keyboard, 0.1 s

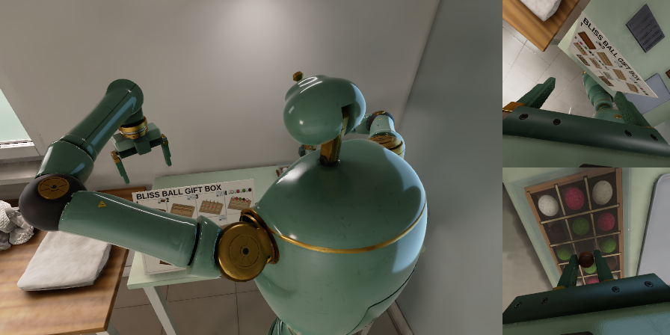R 242 816 1061, 0 100 0, 17 0 -99, 30. L -303 458 604, 0 100 0, 80 0 60, 110. Base. Camera 891, -2 61 79, 100 3 0

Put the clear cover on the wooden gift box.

R> z15
